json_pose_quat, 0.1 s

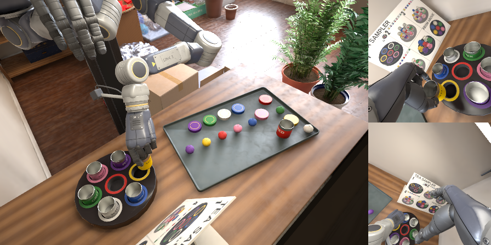R 532 -70 470, 0 0 -100, 100 0 0, 96, tips 15 -12 123, 21 106 124, 4 106 125, -13 107 122, -28 104 102. L 536 -59 109, 2 -1 -100, -91 41 -3, 26, tips 15 -18 124, 15 -73 125, 7 -45 63, -10 -43 56, -22 -42 51. Base. Camera 934 -98 624, -62 29 -73, 49 87 -8
{"right": {"position": [0.532, -0.070, 0.470], "rotation": [0.000, 0.707, 0.707, -0.001], "gripper": 0.096, "thumb": [0.015, -0.012, 0.123], "index": [0.021, 0.106, 0.124], "middle": [0.004, 0.106, 0.125], "ring": [-0.013, 0.107, 0.122], "little": [-0.028, 0.104, 0.102]}, "left": {"position": [0.536, -0.059, 0.109], "rotation": [0.006, -0.543, 0.840, -0.012], "gripper": 0.026, "thumb": [0.015, -0.018, 0.124], "index": [0.015, -0.073, 0.125], "middle": [0.007, -0.045, 0.063], "ring": [-0.010, -0.043, 0.056], "little": [-0.022, -0.042, 0.051]}, "base": [0.000, 0.000, 0.000]}

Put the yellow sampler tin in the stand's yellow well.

{"right": {"position": [0.532, -0.070, 0.469]}, "left": {"position": [0.531, -0.080, 0.091], "rotation": [0.006, -0.533, 0.846, -0.013], "gripper": 0.010, "thumb": [0.015, -0.030, 0.123], "index": [0.017, -0.062, 0.123], "ring": [-0.010, -0.043, 0.055], "little": [-0.021, -0.041, 0.051]}}
